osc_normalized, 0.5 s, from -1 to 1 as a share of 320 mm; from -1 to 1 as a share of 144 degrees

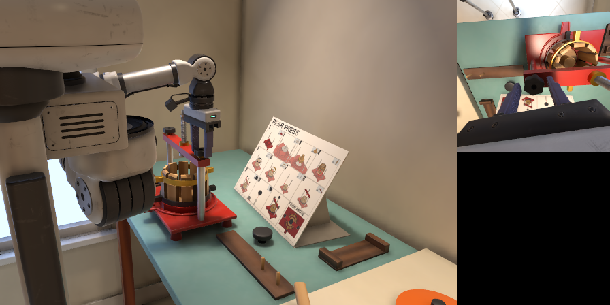R 551 315 1013, 0 1 -100, -13 99 1, 52. Base. Camera 106 -592 1349, 48 82 -32, 87 -50 2

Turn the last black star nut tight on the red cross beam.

[0.000, 0.000, 0.000, -0.002, -0.004, 0.424, 0.05, 0.000, 0.000, 0.000]
